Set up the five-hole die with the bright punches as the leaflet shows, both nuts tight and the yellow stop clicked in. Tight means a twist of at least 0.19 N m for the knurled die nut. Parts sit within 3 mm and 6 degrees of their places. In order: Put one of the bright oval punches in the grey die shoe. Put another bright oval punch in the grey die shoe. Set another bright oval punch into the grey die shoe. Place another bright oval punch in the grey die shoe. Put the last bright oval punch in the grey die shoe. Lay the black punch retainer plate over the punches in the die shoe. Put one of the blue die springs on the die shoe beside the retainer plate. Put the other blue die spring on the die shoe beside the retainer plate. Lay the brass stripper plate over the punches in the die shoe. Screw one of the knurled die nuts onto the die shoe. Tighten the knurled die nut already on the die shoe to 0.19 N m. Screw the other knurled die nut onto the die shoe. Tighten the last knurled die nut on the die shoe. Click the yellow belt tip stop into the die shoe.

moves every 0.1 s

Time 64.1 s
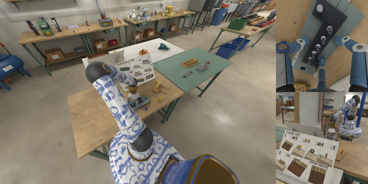C550 R495684372502600497445504584070t500457647i537521647m463522647e465563325

R500478501e499491487
R500477500
R500482500
R500491500
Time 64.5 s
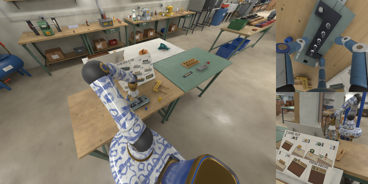C550 R495675372502600497445503584070t500457647i537521647m463522647e465559320

hold
hold
hold
R495491505505498501500t500506500i495497500m505497500
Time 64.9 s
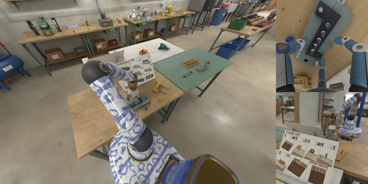C550 R495674372502600497445504584070t500457647i537521647m463522647e465559320

R487483511512495503500t500511500i490495500m510494500
R475480520519490504500t500512500i490494500m510494500
R464483530524486505500t500512500i490494500m511494500
R456488538521482503500t500502499i498498499m503498499e509491491
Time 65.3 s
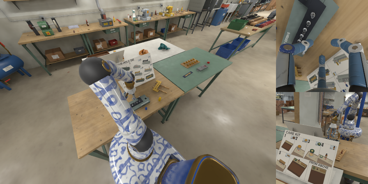C550 R486668381495598521435481574046t500470647i527516647m473516647e471550312

R452491542515480500500t500507498i491495497m509495497e497503503
R449495545510477498500t500504500i497498500m503498500e487514513
R449498545506476497500t500503501m503498501
R450502545504476496500t500499501i501501501m499500501
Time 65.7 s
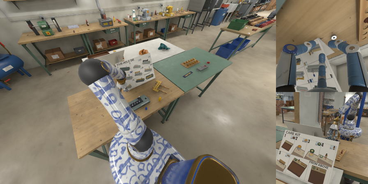C550 R465665399489594533416473547035t500475646i522513646m478513646e466555316

R449504545504476495500t500506498i492496497m508495497
R449507546503477495500t500501500i499500500m501500500e480537527
R450511545501479495500t500504499i496498499m505498499
R455518541500482495500t500498501i502501502m497502502
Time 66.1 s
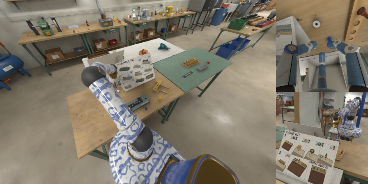C550 R444667418486594531404480517029t500477646i519511645m481511646e458570327

R462523535499486496500i502501501
R476525521499491498500
R489524509500495500500
R498515502m499500500
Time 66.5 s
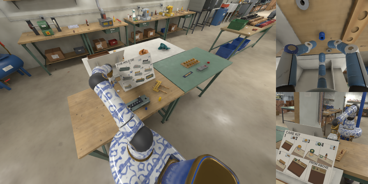C550 R434677427486595527401485504032t500476646i521512646m479512647e456586336

hold
R500501500
hold
R500501501
R500508502
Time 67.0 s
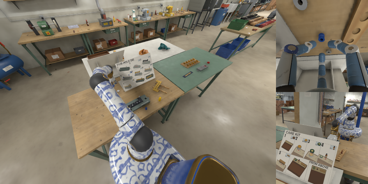C550 R433678428486595528401484503033t500476646i521512646m479512647e456586337

R500516503500500499500
R499520504
R499519504
R499517503e498513504
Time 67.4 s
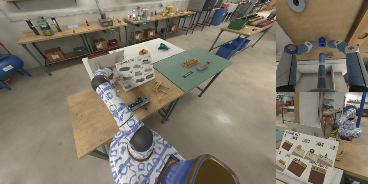C550 R433686429487595527401485503033t500476646i521512646m479512647e456592339

R499515502e497512502
R499509500
hold
hold
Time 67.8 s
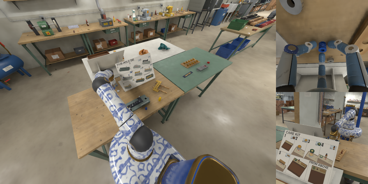C550 R433689430486595528401485503032t500477646i521513646m479512647e455595340

Rt500501501i499499501m503498500
Rt500504501i497498501m505497500
hold
Rt500505500i496497500m505497500
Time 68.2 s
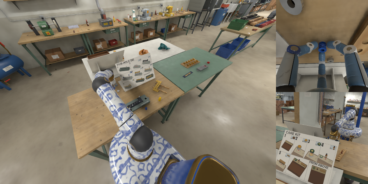C550 R433689430487595528401485503024t500480647i518511647m483510647e455595340

Rt500505500i495497500m505497500
Rt500505500i496497500m505497500
Rt500505500i496497500m505497500
Rt500502499i498498499m503498498
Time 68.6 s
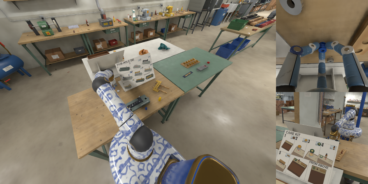C550 R433689430486595528401485503016t500485647i515510647m486508648e455595340

Rt500504497i494495496m507496495
Rt500507496i489493494m511494493
Rt500508496i489493494m511494494
Rm510495495
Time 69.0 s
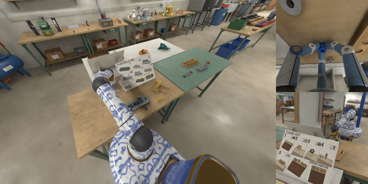C550 R433690429486595528401485503014t500485646i514509646m488506646e455595340

hold
Rt500505498i493495496m507498497
hold
R500499500
R500490500
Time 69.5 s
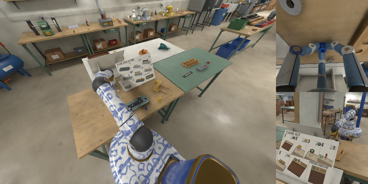C550 R433690429486595528401485503015t500485646i515509646m488507646e455595340

R500479498501500501500
R499466491503498501500
R499457482503497501500
R498454470502496501500
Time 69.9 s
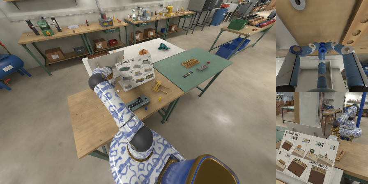C550 R432677426484594530401483500015t500485646i515509646m488507646e455583334

R497456461501495500500t500507497i491494495m508497496e501453463
R496461454501495500500t500508497i490494495m509496496e503456459
R497466451500495500500t500508496i489493494m510496495e506459458
R497473451499495500500
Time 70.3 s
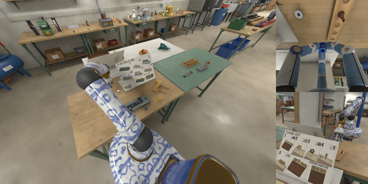C550 R431661408481593531402482493014t500485646i514509646m488507646e457564318

R498480456499496499500
R498492466499497499500
R499500477
R499503489
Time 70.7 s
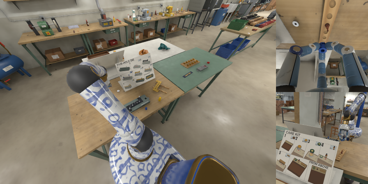C550 R430656393480593530402482489014t500485646i514509646m488507646e461555308

Rt500505498i492495496m506498497
hold
hold
B498498498
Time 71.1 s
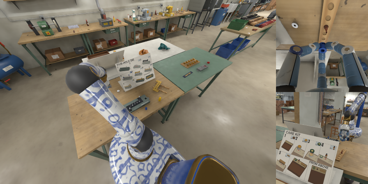C550 R430657393480593530402483489015t500485646i514509646m488507646e460555307

B493493491
B485486482
B477479473
B471473466
